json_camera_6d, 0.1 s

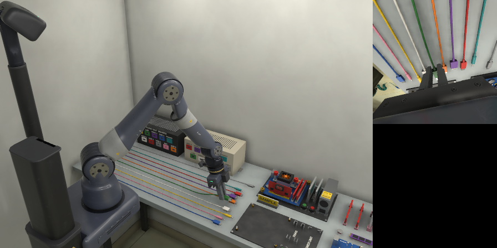R 153 303 1497, 24 91 35, 48 -42 77, 14. Base. Camera 1825, -1 -88 -48
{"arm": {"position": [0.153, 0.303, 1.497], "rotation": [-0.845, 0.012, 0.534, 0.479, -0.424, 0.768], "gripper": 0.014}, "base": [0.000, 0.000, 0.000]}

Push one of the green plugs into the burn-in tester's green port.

{"arm": {"position": [0.139, 0.277, 1.508], "rotation": [-0.908, 0.079, 0.412, 0.335, -0.454, 0.826], "gripper": 0.000}, "base": [0.000, 0.000, 0.000]}
